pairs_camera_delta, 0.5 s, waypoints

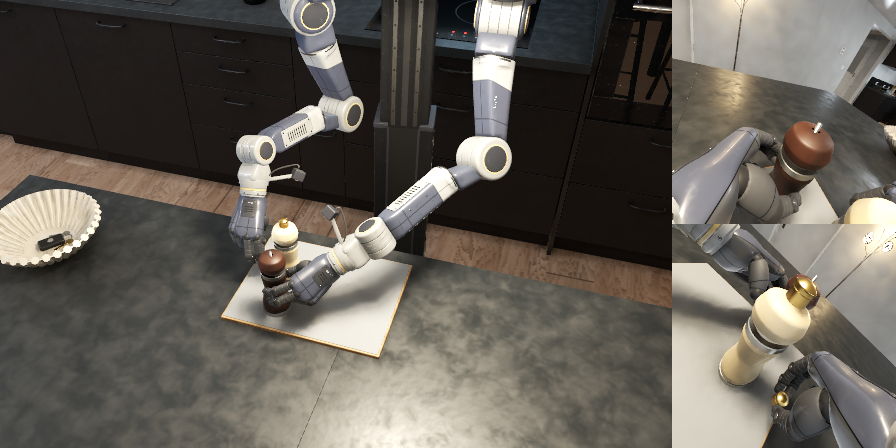R -177 66 1529, 4 75 66, -18 65 -74, 14, tips 16 34 123, 24 63 125, 7 63 124, -9 40 59, -21 40 54. L -127 129 1414, -73 21 65, 43 -60 67, 40, tips 15 -20 124, 23 -75 125, 6 -75 125, -10 -42 56, -22 -42 51. Base. Camera 2014, -3 -75 -66

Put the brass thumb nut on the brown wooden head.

R: position x=-13 y=-38 z=-113 rotation rx=-0.7 ry=-14.0 rz=-11.8 grip=-14 thumb thumb_x=+1 thumb_y=+8 thumb_z=-2 index index_x=-1 index_y=-5 index_z=-1 middle middle_x=+0 middle_y=-3 middle_z=-1 ring ring_x=-1 ring_y=+1 ring_z=-2 little little_x=+0 little_y=+1 little_z=-2 | L: position x=+0 y=+1 z=+0 rotation rx=+0.2 ry=+0.0 rz=-0.1 grip=-14 thumb thumb_x=+2 thumb_y=-33 thumb_z=-10 index index_x=-2 index_y=+16 index_z=-3 middle middle_x=+0 middle_y=+16 middle_z=-5 ring ring_x=+0 ring_y=+0 ring_z=+0 little little_x=+1 little_y=+1 little_z=+0 | base forward=+0 left=+0 turn_left=+0.0
